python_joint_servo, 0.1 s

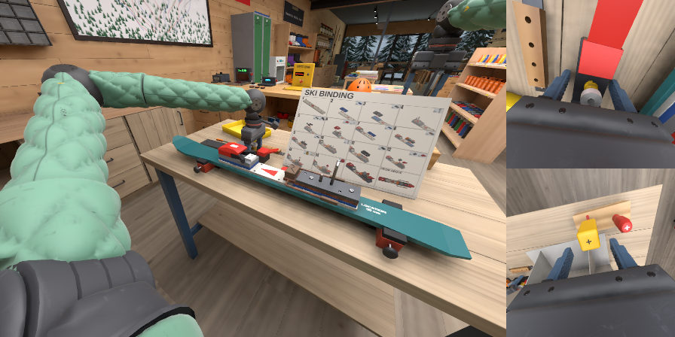R joints 125 12 -125 53 -48 93 28, 972 -90 1115, -1 0 -100, 5 -100 0, 68. L joints -48 117 50 115 105 -81 -46, 676 393 879, 0 0 -100, -100 0 0, 72. Torso joints 444. Base. Camera 137 52 1223, 70 45 -55, 54 -84 0
right.servo_j([2.184, 0.212, -2.175, 0.922, -0.837, 1.615, 0.487])
right.gripper.move(0.068)
left.servo_j([-0.840, 2.038, 0.881, 2.009, 1.838, -1.422, -0.797])
left.gripper.move(0.072)
torso.move(0.444)
base.move(0.000, 0.000, 0.000)

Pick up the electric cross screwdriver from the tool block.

right.servo_j([2.175, 0.220, -2.175, 0.943, -0.844, 1.590, 0.496])
